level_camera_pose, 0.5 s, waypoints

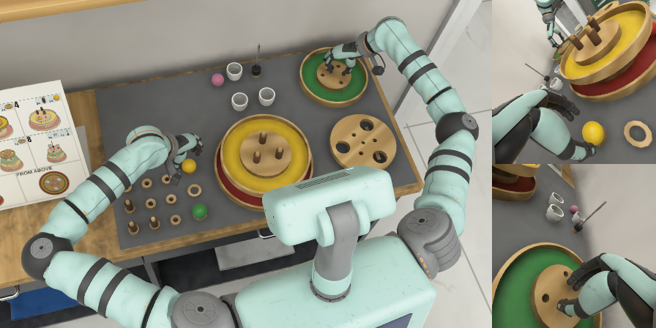R 310 1172 877, 3 100 0, -94 3 33, 24, tips 12 21 105, 17 57 105, 3 58 105. L -84 1155 588, 0 100 0, -64 0 -77, 45, tips 13 -10 105, 20 -68 105, 5 -69 106. Base. Camera 1226, 4 89 45, 100 -5 0
R577793469503600500406503533024t500500500i500500500m500500500 L479789397500600500436500423045t500500500i500500500m500500500 B500500500

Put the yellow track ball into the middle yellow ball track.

R577793469503600499406503533024i499500500 L479796397500600500436500423026t500491500i500511500m500512500
